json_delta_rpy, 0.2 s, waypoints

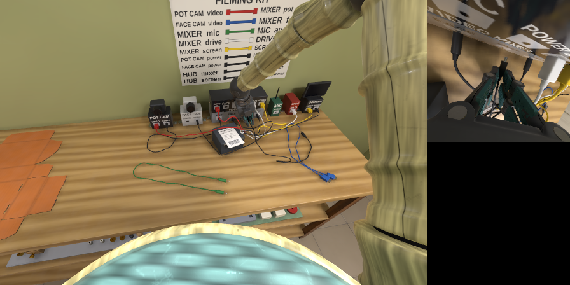R 819 -144 48, 19 -31 -93, 19 -92 35, 12. Base. Head 3 48. Camera 129 3 640, 67 3 -75, 5 -100 0

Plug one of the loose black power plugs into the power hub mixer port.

{"arm": {"position": {"x": -1.2, "y": 7.8, "z": -2.3}, "rotation": {"roll": -0.2, "pitch": 0.0, "yaw": 0.0}, "grip": 0.00}, "base": {"forward": -0.1, "left": 0.0, "turn_left": 0.0}}
